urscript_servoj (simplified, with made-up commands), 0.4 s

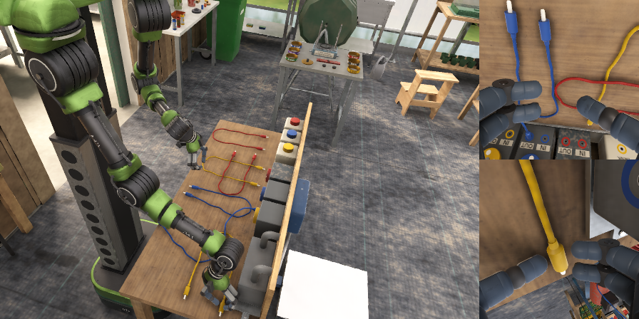R joints 11 20 55 -14 -94 3, 562 -368 832, 32 -28 -90, 93 -6 35, 21, tips 0 -19 129, 12 19 130, -12 19 130. L joints -42 -31 122 -39 -98 -49, 300 142 939, 34 -12 -93, 10 99 -9, 31, tips 0 25 129, 12 -23 130, -12 -23 130. Torso joints 784. Base. Camera 654 -804 1895, -14 73 -67, 96 26 8
right: servoj([0.1841, 0.3442, 0.9603, -0.2413, -1.6322, 0.0458])
right: rq_move(212)
right: set_thumb([0.000, -0.019, 0.129])
right: set_index([0.012, 0.019, 0.130])
right: set_middle([-0.012, 0.019, 0.130])
left: servoj([-0.7313, -0.5440, 2.1342, -0.6768, -1.7057, -0.8481])
left: rq_move(193)
left: set_thumb([0.000, 0.025, 0.129])
left: set_index([0.012, -0.023, 0.130])
left: set_middle([-0.012, -0.023, 0.130])
set_torso([0.784])
set_base([0.000, 0.000, 0.0000])

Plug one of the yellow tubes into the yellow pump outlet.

right: servoj([0.1833, 0.3841, 0.8499, -0.2399, -1.5635, 0.0619])
right: rq_move(239)
right: set_thumb([0.000, -0.013, 0.130])
right: set_index([0.012, 0.011, 0.130])
right: set_middle([-0.012, 0.013, 0.131])
left: servoj([-0.7283, -0.5407, 2.1322, -0.6766, -1.7057, -0.8522])
left: set_thumb([0.000, 0.024, 0.129])
set_base([0.000, 0.000, 0.0002])
